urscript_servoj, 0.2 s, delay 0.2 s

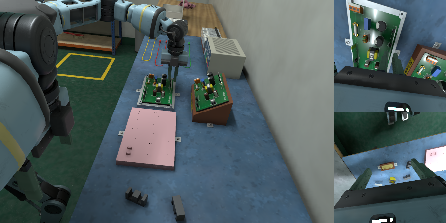R joints 125 47 -69 137 -67 103 -86, 317 -181 221, 0 0 -100, 0 100 0, 110. L joints 122 68 -103 85 -88 81 108, 520 487 55, 1 0 -100, 100 0 1, 13. Torso joints 393. Base. Camera 499 -446 545, 2 81 -59, 99 5 9
servoj([2.1874, 0.8277, -1.2088, 2.3984, -1.1664, 1.8062, -1.5058]) # right
rq_move(0) # right
servoj([2.1305, 1.1801, -1.7916, 1.4916, -1.5368, 1.4151, 1.8778]) # left
rq_move(225) # left
set_torso([0.393])
set_base([0.000, 0.000, 0.0000])

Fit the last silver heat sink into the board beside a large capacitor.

servoj([2.1798, 0.8288, -1.2141, 2.4006, -1.1743, 1.8026, -1.5074]) # right
servoj([2.2508, 1.2189, -1.7490, 1.5433, -1.5065, 1.5814, 1.8814]) # left
rq_move(93) # left
set_torso([0.395])
set_base([0.000, 0.000, 0.0001])
